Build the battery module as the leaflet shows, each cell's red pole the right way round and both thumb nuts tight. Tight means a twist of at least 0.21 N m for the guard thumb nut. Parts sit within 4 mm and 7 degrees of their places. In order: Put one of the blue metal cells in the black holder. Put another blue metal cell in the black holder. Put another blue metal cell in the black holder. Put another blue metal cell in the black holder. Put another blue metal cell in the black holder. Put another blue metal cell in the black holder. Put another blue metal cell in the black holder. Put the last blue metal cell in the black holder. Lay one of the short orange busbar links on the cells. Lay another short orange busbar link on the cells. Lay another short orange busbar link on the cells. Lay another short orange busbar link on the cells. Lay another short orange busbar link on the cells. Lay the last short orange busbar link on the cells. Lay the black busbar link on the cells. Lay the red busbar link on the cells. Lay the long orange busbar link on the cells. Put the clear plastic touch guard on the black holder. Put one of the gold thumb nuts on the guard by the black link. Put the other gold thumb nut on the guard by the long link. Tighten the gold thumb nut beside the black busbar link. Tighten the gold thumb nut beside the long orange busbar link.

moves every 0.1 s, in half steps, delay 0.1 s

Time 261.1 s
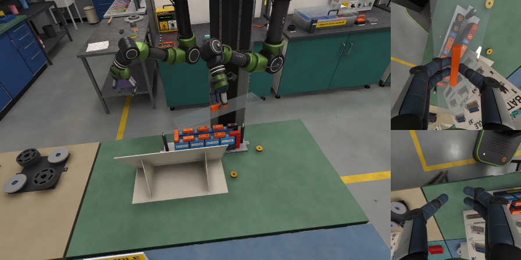C542 R401646485500600499600500504028t500477645i512522646m488522646e480622538 L509647448500600498538499407008t500511644i512486646m488486646e574622500

L416594487501548502500
L444598490501538502500
L468588495500528503500
L485564497
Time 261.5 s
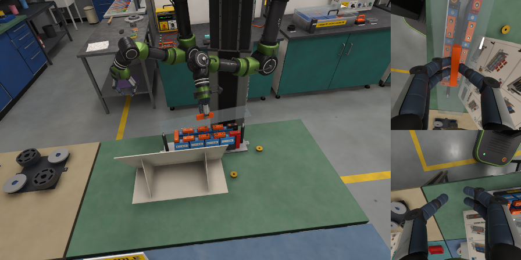C542 R401646485500600499600500504028t500477645i512522646m488522646e480622538 L496660446501600500515500401008t500511644i512486646m488486646e570622498

L494542499
hold
hold
hold
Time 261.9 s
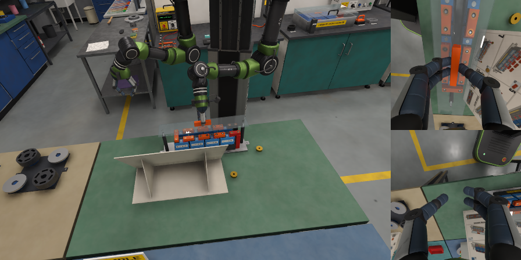C542 R401646485500600499600500504028t500477645i512522646m488522646e480622538 L495667446500600500510500400008t500511644i512486646m488486646e571622499

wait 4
L504498502t500476487
hold
hold
hold
L503498500
L503502500503500500500
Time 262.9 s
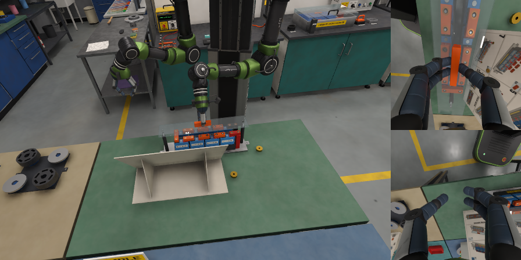C542 R401646485500600499600500504028t500477645i512522646m488522646e480622538 L495667446500600499510499400008t500511644i512486646m488486646e572622499

L504506499506500501500
L504508499508500501500
L504510499508502501500
L503510500
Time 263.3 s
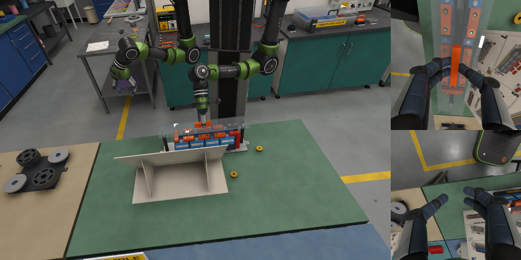C542 R401646485500600499600500504028t500477645i512522646m488522646e480622538 L495669445500600503510503401008t500511644i512486646m488486646e571622498

L503512500i500524488m500523488
L501512502
L501512502
L501512502
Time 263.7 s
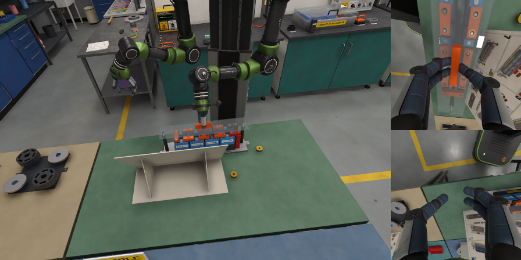C542 R401646485500600499600500504028t500477645i512522646m488522646e480622538 L495671445499600504509504401008t500511644i512486646m488486646e571622498

L501512502
L503512500
L503512500
L503512500
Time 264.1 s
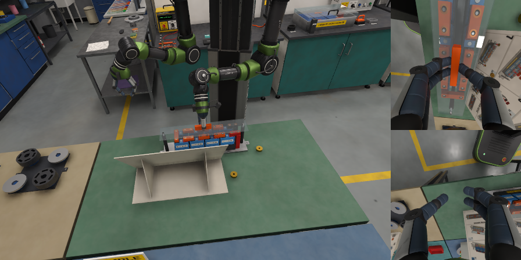C542 R401646485500600499600500504028t500477645i512522646m488522646e480622538 L495673445499600504509504401008t500511644i512486646m488486646e571622498

L502510503
L502506503
hold
L501500502
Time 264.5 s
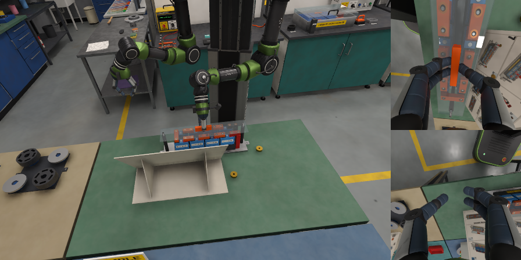C542 R401646485500600499600500504028t500477645i512522646m488522646e480622538 L496675445499600504509504401008t500511644i512486646m488486646e572622499

hold
hold
hold
Lt500488495i500513495m500512495
Lt500499500i500501500m500501500
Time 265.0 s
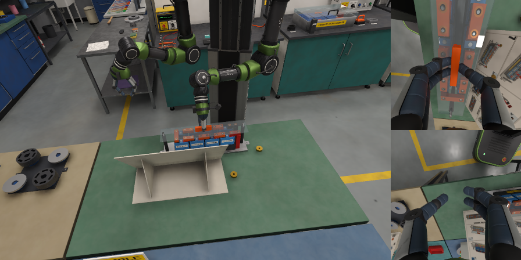C542 R401646485500600499600500504028t500477645i512522646m488522646e480622538 L495675445499600504509504401008t500511644i512486646m488486646e572622498

L501496502t500501500i500499500m500499500
L501494502t500502500i500497500m500497500
L503488500t500503499i500497499m500497499
L506478501500498500500t500499499i500501499m500501499
